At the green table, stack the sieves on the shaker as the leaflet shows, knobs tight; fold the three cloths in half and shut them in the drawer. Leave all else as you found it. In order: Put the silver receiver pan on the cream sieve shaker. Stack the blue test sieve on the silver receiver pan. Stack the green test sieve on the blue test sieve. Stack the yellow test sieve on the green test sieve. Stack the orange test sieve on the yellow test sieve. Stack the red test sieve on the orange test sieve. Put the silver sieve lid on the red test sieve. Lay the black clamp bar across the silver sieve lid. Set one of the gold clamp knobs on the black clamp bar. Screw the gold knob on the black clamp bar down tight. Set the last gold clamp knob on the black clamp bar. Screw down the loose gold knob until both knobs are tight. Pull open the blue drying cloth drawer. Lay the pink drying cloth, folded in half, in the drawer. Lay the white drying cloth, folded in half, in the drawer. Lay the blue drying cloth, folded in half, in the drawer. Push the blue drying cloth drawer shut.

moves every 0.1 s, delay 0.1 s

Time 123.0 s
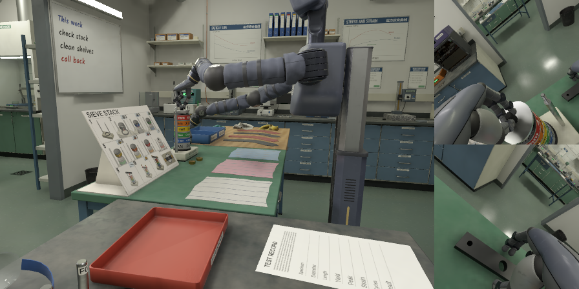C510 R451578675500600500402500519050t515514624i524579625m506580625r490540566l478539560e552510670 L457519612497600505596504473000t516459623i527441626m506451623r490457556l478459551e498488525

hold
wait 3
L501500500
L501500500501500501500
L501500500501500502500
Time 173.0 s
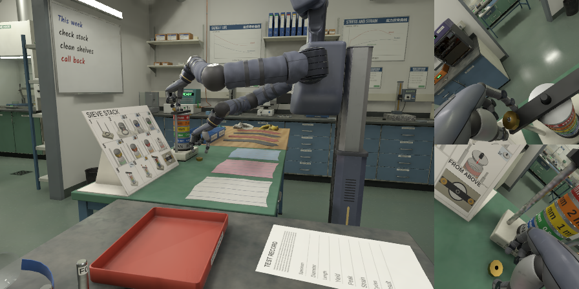C510 R479569594500600500403500526031t515515624i515578625m506544575r490540566l479539559e544513657 L451520595500600500597500474008t496469625i533437626m506455570r490458562l478459556e496488512

Lt517507500i484494500
Lt512501500i490500500
Lt505492498i496508498
Lt502485497i501515497
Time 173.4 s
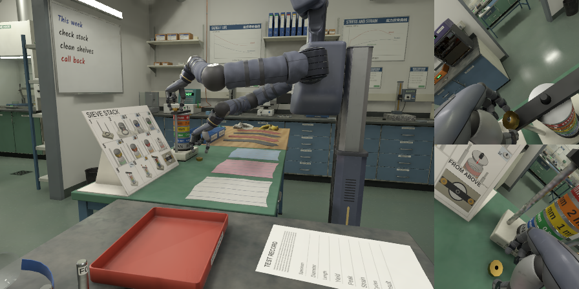C510 R479569594500600500403500526031t515515624i515578625m506544575r490540566l479539559e544513657 L451520595500600500596500474020t516477624i516429625m506455570r490458562l478459556e496488512

Lt497486497i502515497
Lt497487497
Lt497487497i503514497
Lt496486497i504514496
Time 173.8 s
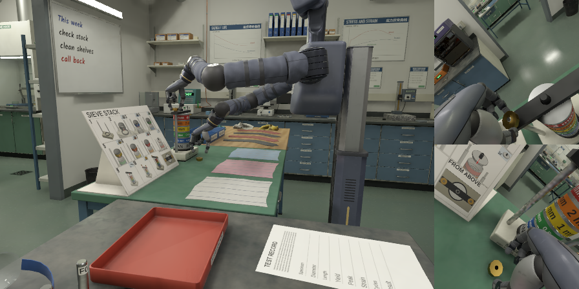C510 R479569594500600500403500526031t515515624i515578625m506544575r490540566l479539559e544513657 L451519595500600500596500474014t515473624i515433625m506455570r490458562l478459556e496488512

Lt495485497i505515496
Lt495484497i505516496
Lt496483497i504516496
Lt498482498i503517496
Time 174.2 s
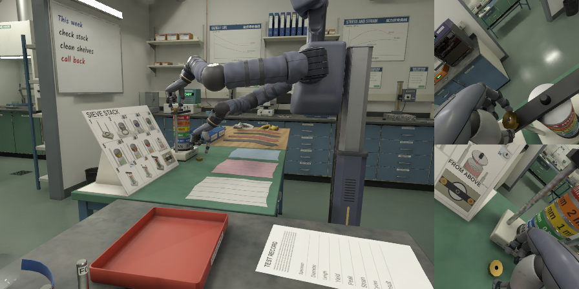C510 R479569594500600500403500526031t515515624i515578625m506544575r490540566l479539559e544513657 L451519595500600500597500474012t508472624i523434626m506455570r490458562l478459556e496488512

Lt500482498i500517496
Lt495496500i504505500
Lt495499499i503502499
Lt495502499i504500499
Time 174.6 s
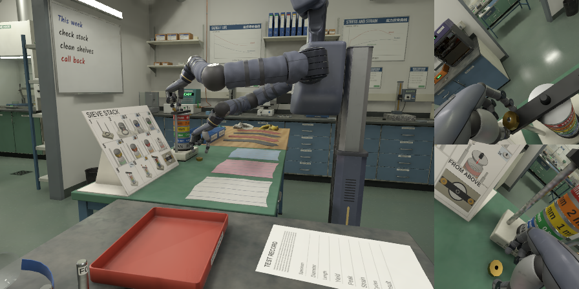C510 R479569594500600500403500526031t515515624i515578625m506544575r490540566l479539559e544513657 L451519595500600500597500474006t499467624i531437626m506455570r490458562l478459556e496488512

Lt498504500i501498499
Lt506508500i495494500
Lt514509500i487492500
Lt518508500i483493500
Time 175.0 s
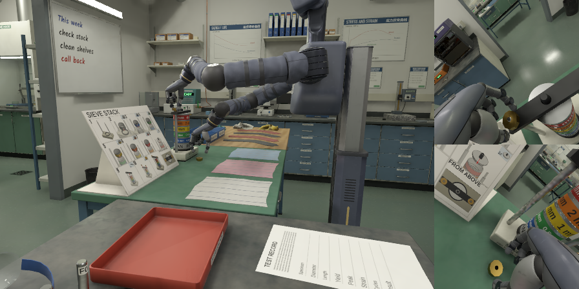C510 R479569594500600500403500526031t515515624i515578625m506544575r490540566l479539559e544513657 L451520595500600500596500474013t500472624i530433625m506455570r490458562l478459556e496488512

L500500500t514503500i487498500
Lt507495499i494505499
Lt503487498i500513498
Lt501484497i502516497
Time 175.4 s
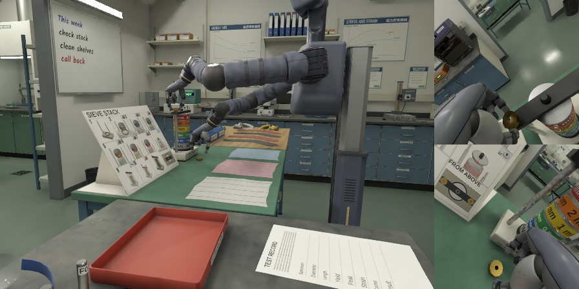C510 R479569594500600500403500526031t515515624i515578625m506544575r490540566l479539559e544513657 L451520595500600500596500474017t516475624i515431625m506455570r490458562l478459556e496488512

Lt497486497
Li503514497
Lt496486496i504514496
Lt496485497i505515496
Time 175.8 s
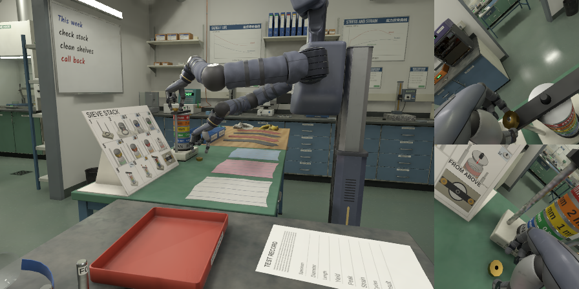C510 R479569594500600500403500526031t515515624i515578625m506544575r490540566l479539559e544513657 L451520595500600500597500474015t514474624i516433626m506455570r490458562l478459556e496488512

Lt496484497i505515496
Lt497483497i504516496
Lt498482498i502516496
Lt500483498i501517496
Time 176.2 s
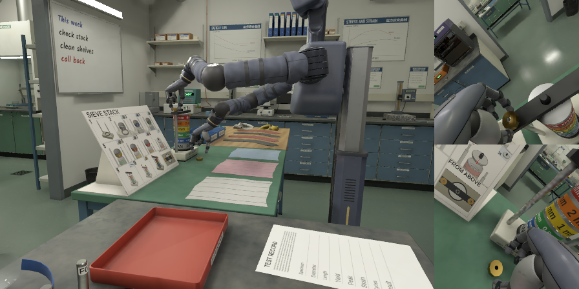C510 R479569594500600500403500526031t515515624i515578625m506544575r490540566l479539559e544513657 L451519595500600500597500474010t505470624i525435626m506455570r490458562l478459556e496488512

Lt502483498
Lt496499500i503503500
Lt495502500i504499500
Lt496504500i503498500
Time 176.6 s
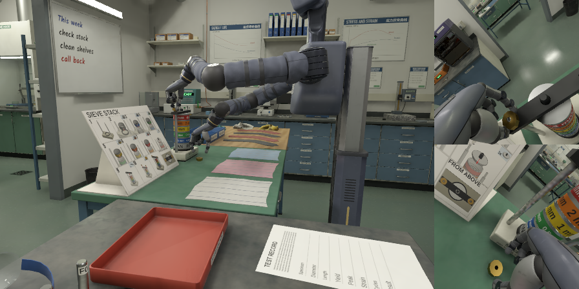C510 R479569594500600500403500526031t515515624i515578625m506544575r490540566l479539559e544513657 L451519595500600500596500474005t499466624i531438626m506455570r490458562l478459556e496488512

Lt502506500i498495500
Lt511509500i490492500
Lt517509500i483492500
Lt517506499i485495499
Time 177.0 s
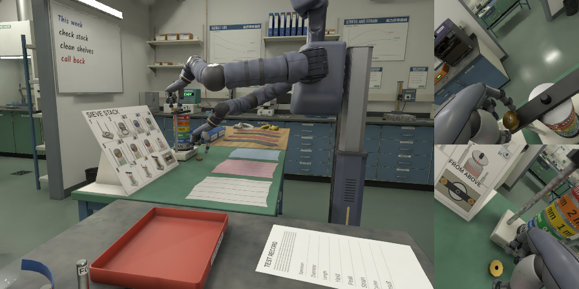C510 R479569594500600500403500526031t515515624i515578625m506544575r490540566l479539559e544513657 L451520595500600500597500474015t504474625i527432626m506455570r490458562l478459556e496488512

Lt510499499i491502499
Lt504490498i498510498
Lt501485497i501515497
Lt497486497i502515497
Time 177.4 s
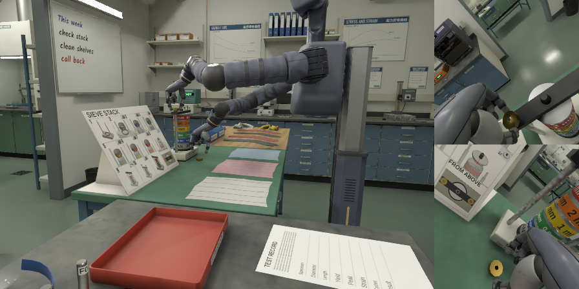C510 R479569594500600500403500526031t515515624i515578625m506544575r490540566l479539559e544513657 L451520595500600500596500474016t517474624i515432625m506455570r490458562l478459556e496488512

hold
Lt497487497i504514496
Lt496486497i505515496
Lt496485497i506515496
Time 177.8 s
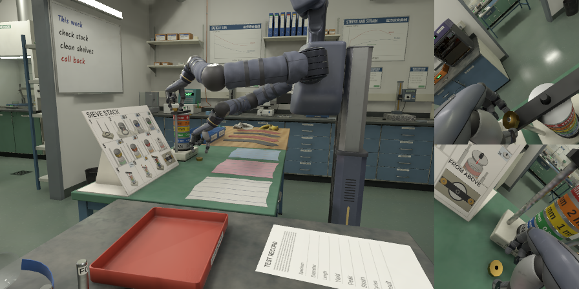C510 R479569594500600500403500526031t515515624i515578625m506544575r490540566l479539559e544513657 L451520595500600500597500474015t514473624i516432625m506455570r490458562l478459556e496488512

Lt496483497i505516496
Lt498483498i504517496
Lt499483498i501517496
Lt501483498i499517496
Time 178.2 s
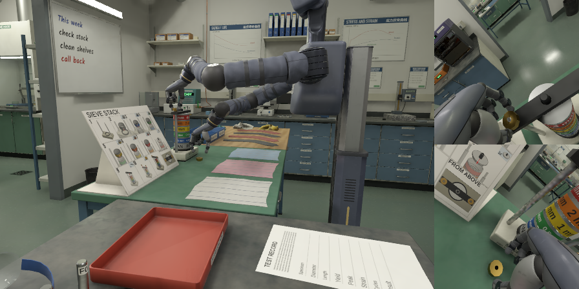C510 R479569594500600500403500526031t515515624i515578625m506544575r490540566l479539559e544513657 L451519595500600500597500474009t504469624i527435626m506455570r490458562l478459556e496488512

Lt496497500i503504499
Lt496501500i504501499
Lt496503500i504499499
Lt500505500i500497500
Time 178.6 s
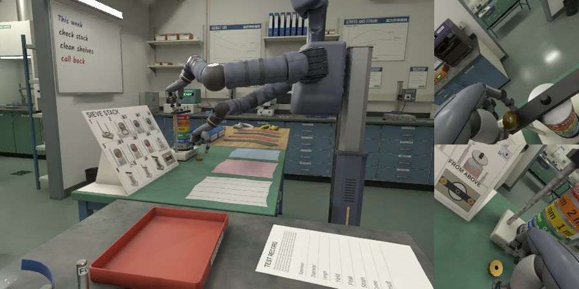C510 R479569594500600500403500526031t515515624i515578625m506544575r490540566l479539559e544513657 L451520595500600500597500474006t498467624i532437625m506455570r490458562l478459556e496488512

Lt507508500i493493500
Lt515509500i485492500
Lt518507500i483494500
L500500500t513501500i489500500
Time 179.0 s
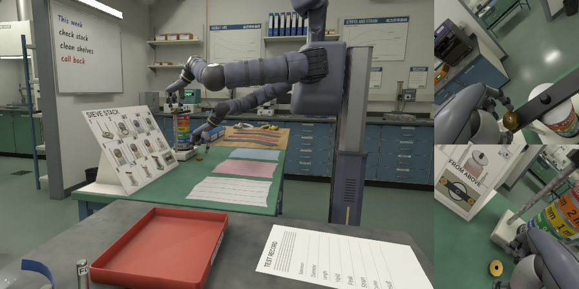C510 R479569594500600500403500526031t515515624i515578625m506544575r490540566l479539559e544513657 L451520595500600500596500474018t507476624i522430625m506455570r490458562l478459556e496488512

Lt506493499i496507499
Lt502486498i501514498
Lt501485497i502515497
Lt497487497
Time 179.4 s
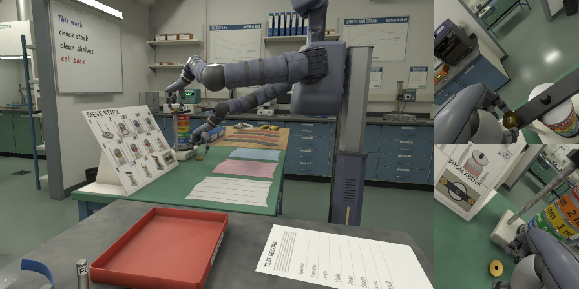C510 R479569594500600500403500526031t515515624i515578625m506544575r490540566l479539559e544513657 L451520595500600500596500474015t517473624i515433625m506455570r490458562l478459556e496488512

Li503514496
Lt496486496i504514496
Lt496485496i505515496
Lt496484497i505515496
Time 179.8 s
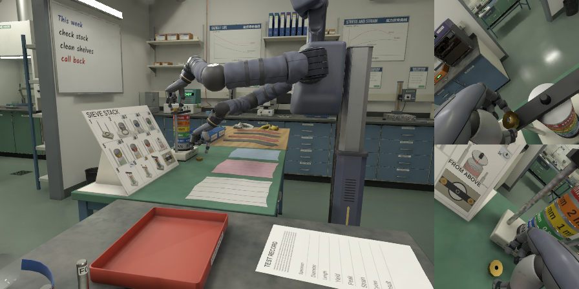C510 R479569594500600500403500526031t515515624i515578625m506544575r490540566l479539559e544513657 L451520595500600500597500474014t513473624i518433625m506455570r490458562l478459556e496488512

Lt496483497i504516496
Lt497482498i502517496
Lt500483498i500517496
Lt502484498
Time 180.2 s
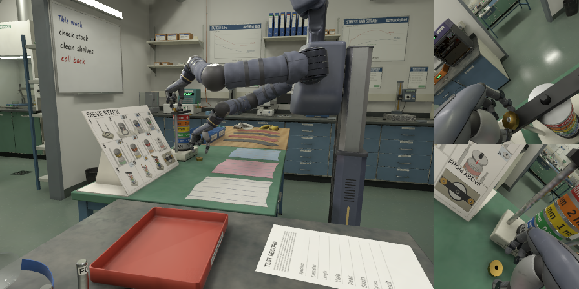C510 R479569594500600500403500526031t515515624i515578625m506544575r490540566l479539559e544513657 L451520595500600500596500474008t503468624i528437626m506455570r490458562l478459556e496488512

Lt496499500i503502500
Lt495502500i505499500
Lt497504499i503498499
Lt503507499i496494499
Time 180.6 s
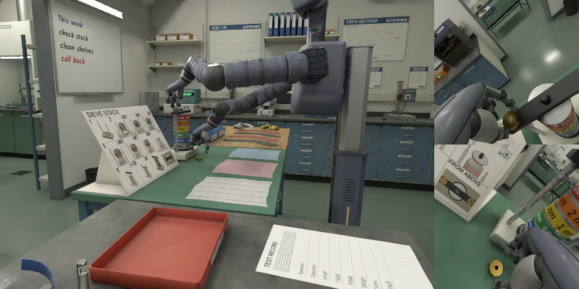C510 R479569594500600500403500526031t515515624i515578625m506544575r490540566l479539559e544513657 L451520595500600500597500474006t497468624i533438626m506455570r490458562l478459556e496488512

Lt512509500i488491500
Lt517508500i483492500
Lt515504500i486497500
Lt509497499i493504499
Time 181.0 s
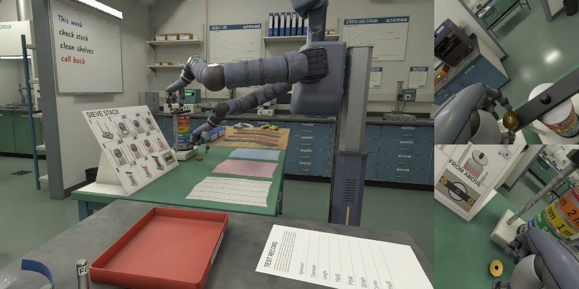C510 R479569594500600500403500526031t515515624i515578625m506544575r490540566l479539559e544513657 L451520595500600500596500474020t511476624i519428626m506455570r490458562l478459556e496488512

Lt503489498i499512498
Lt501485497i502516497
Lt498486497
Lt497487497i502514497
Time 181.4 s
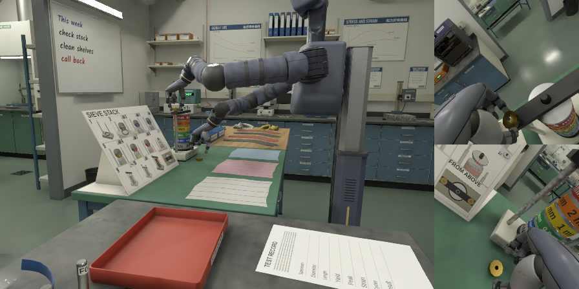C510 R479569594500600500403500526031t515515624i515578625m506544575r490540566l479539559e544513657 L451520595500600500596500474015t516474624i515433625m506455570r490458562l478459556e496488512

Lt497486497i504514496
Lt496485497i505515496
Lt496484497i506515496
Lt497483497i505516496
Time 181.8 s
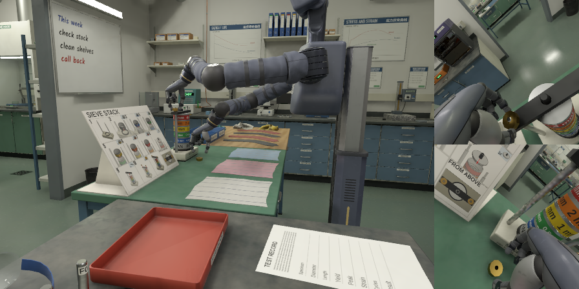C510 R479569594500600500403500526031t515515624i515578625m506544575r490540566l479539559e544513657 L451520595500600500597500474014t510473624i519433626m506455570r490458562l478459556e496488512

Lt498483498i503517496
Lt500483498i501517496
Lt502483498i498517496
Lt497498500i503503500
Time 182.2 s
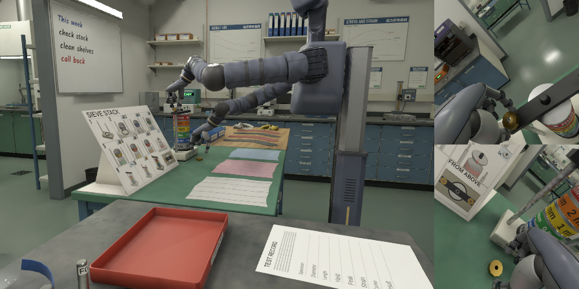C510 R479569594500600500403500526031t515515624i515578625m506544575r490540566l479539559e544513657 L451519595500600500596500474006t501467624i529438626m506455570r490458562l478459556e496488512

Lt496502500i504500499
Lt496503500i503498499
Lt500505500i499496499
Lt509508500i492492500
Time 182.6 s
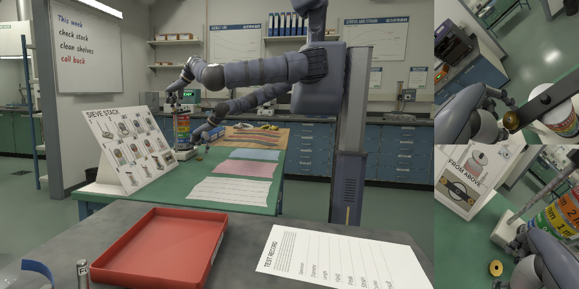C510 R479569594500600500403500526031t515515624i515578625m506544575r490540566l479539559e544513657 L451520595500600500597500474007t496468624i533437625m506455570r490458562l478459556e496488512

Lt516509500i485492500
Lt518507500i484494501
Lt511500499i489501500
L500500500t505492499i496509499
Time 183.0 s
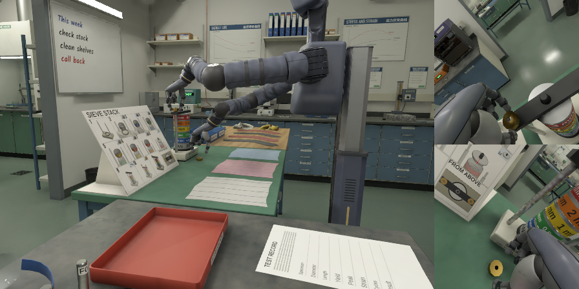C510 R479569594500600500403500526031t515515624i515578625m506544575r490540566l479539559e544513657 L451520595500600500596500474021t514477624i517428626m506455570r490458562l478459556e496488512

Lt501486497i501515497
Lt498486497i503515497
Lt497487497
Lt497487497i503514496
